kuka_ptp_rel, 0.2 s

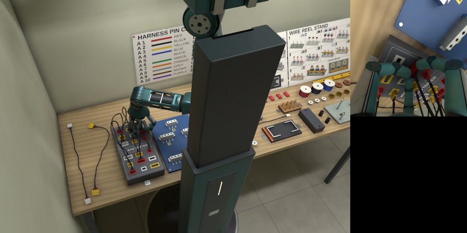R joints -51 -11 97 -24 -69 -123, 246 178 828, -20 1 -98, -98 1 20, 20, tips 0 -5 128, 22 13 138, -21 12 138. Torso joints 830. Base. Camera -630 386 1924, 61 -26 -75, -38 -93 2

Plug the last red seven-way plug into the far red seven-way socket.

PTP_REL {A1 -1.06, A2 -0.05, A3 -1.18, A4 -1.44, A5 1.04, A6 1.82}
GRIP(0.0)
SET_thumb({thumb_x 0.0, thumb_y -10.1, thumb_z 4.7})
SET_index({index_x 11.3, index_y 6.2, index_z 11.9})
SET_middle({middle_x -12.7, middle_y 6.8, middle_z 11.2})
